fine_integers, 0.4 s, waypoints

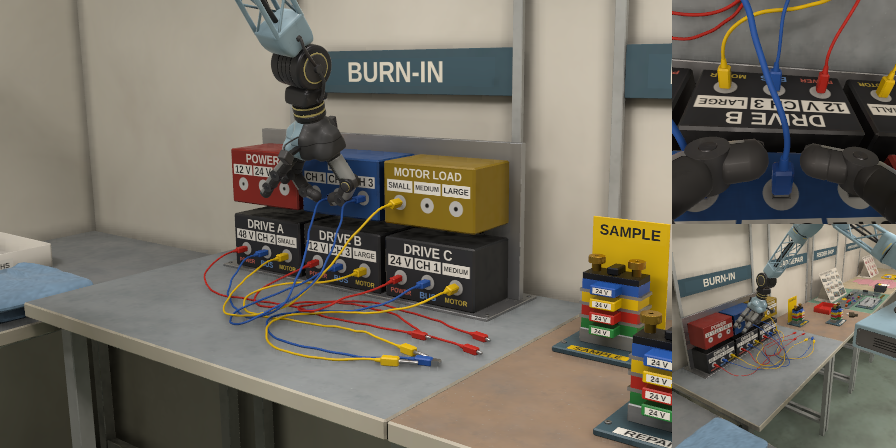R 898 33 1038, 29 16 -94, -24 97 9, 20, tips 0 -22 158, 30 124 157, 0 21 160, -30 125 157. Camera -127 -1266 1330, 62 76 -20, 77 -63 -3
89780,3282,103803,-3159,28089,1783,1992,0,-2248,15768,3034,12447,15703,0,2074,16000,-3034,12512,15656

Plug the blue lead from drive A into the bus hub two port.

89791,3547,103774,-3298,28156,1731,2051,0,-2323,15819,3034,12412,15759,0,2131,16022,-3034,12518,15651
